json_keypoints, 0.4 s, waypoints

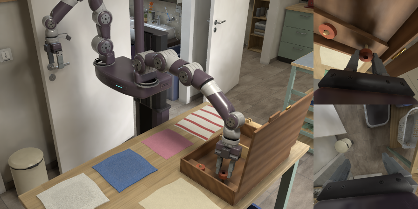R 326 -251 335, 0 0 -100, 0 100 0, 94. L 159 766 103, 25 8 -97, -26 97 1, 38. Base. Camera 1045 1297 953, -61 -64 -47, -72 69 0
{"right": {"points": [326.5, -250.7, 454.7, 326.4, -307.8, 334.8, 326.4, -193.8, 334.7]}, "left": {"points": [129.4, 757.0, 218.6, 151.6, 794.3, 103.0, 166.7, 738.0, 102.4]}, "base": [0.0, 0.0, 0.000]}

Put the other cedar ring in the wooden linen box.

{"right": {"points": [326.4, -250.8, 454.7, 326.4, -307.8, 334.7, 326.4, -193.8, 334.7]}, "left": {"points": [131.0, 757.3, 208.2, 153.5, 793.6, 92.7, 168.0, 739.6, 92.0]}, "base": [-0.2, 0.0, 0.000]}
